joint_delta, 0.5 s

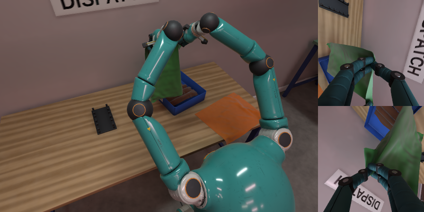R joints 157 44 -81 60 86 -88 -88, 624 -62 513, 77 1 -64, -46 69 -55, 0, tips 0 -5 146, 12 0 145, -12 6 149. L joints 146 47 -60 64 -109 99 46, 622 97 513, 77 0 -64, 64 1 77, 0, tips 0 6 145, 12 -2 146, -12 -3 147. Torso joints 409. Base. Camera -123 451 977, 61 -33 -72, -46 -89 1

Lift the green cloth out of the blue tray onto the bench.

R499502499501499499500500t500512494i500495498m500486494 L500499500500499500501500t500489495i500508496m500510496 B484583478
